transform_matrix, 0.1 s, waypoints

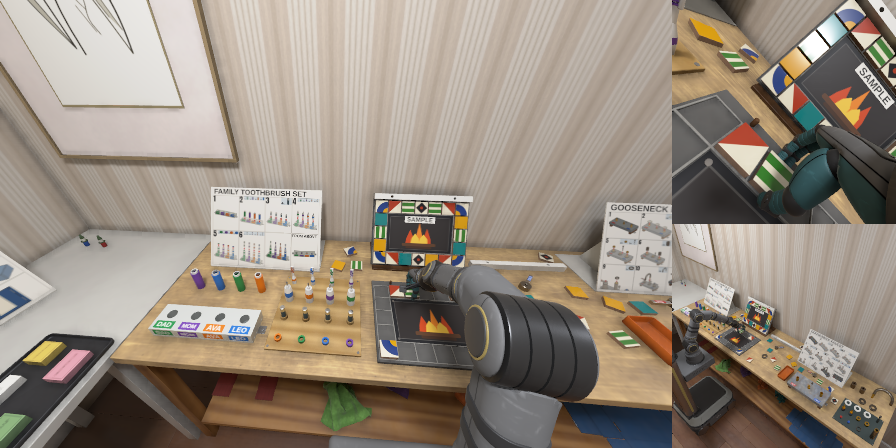R 536 -51 25, 3 -1 -100, 100 -1 3, 41, tips 13 12 105, 18 65 106, 4 66 106. Base. Camera 28 165 616, 83 6 -55, 7 -100 0
matrix: 0.012 1.000 0.025 0.536 1.000 -0.012 -0.009 -0.051 -0.009 0.025 -1.000 0.025; gripper: 0.041; thumb: 0.013 0.012 0.105; index: 0.018 0.065 0.106; middle: 0.004 0.066 0.106
base: 0.000 0.000 0.000

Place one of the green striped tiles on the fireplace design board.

matrix: 0.004 1.000 0.015 0.536 1.000 -0.004 0.000 -0.051 0.001 0.015 -1.000 0.023; thumb: 0.013 0.012 0.104; index: 0.018 0.066 0.105; middle: 0.004 0.066 0.105
